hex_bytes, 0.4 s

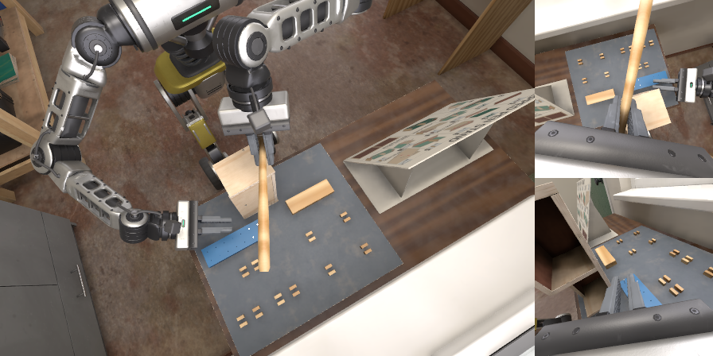R -144 681 127, 91 41 7, 8 1 -100, 12. L -34 474 216, 9 90 -42, -100 9 -1, 13. Base. Camera 806, -6 94 34, 100 6 0

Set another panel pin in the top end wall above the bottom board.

5737DC977800800800E30800800800800800800FFF800800800
